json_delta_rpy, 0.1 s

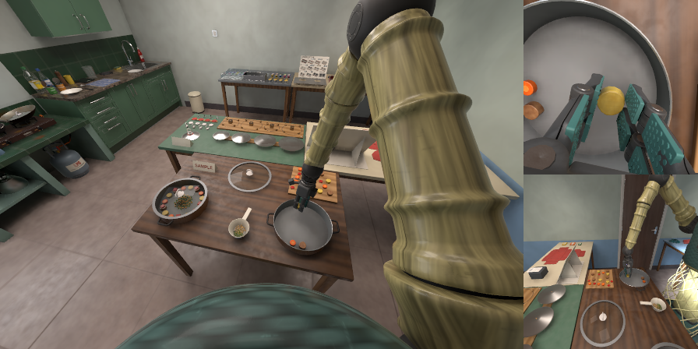R 642 -218 99, -8 8 -99, 75 -65 -11, 28. Camera 132 -3 803, 72 -3 -69, -4 -100 0

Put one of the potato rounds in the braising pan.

{"arm": {"position": {"x": -20.2, "y": 12.9, "z": 0.3}, "rotation": {"roll": 0.3, "pitch": 0.5, "yaw": -2.4}, "grip": 0.24}}
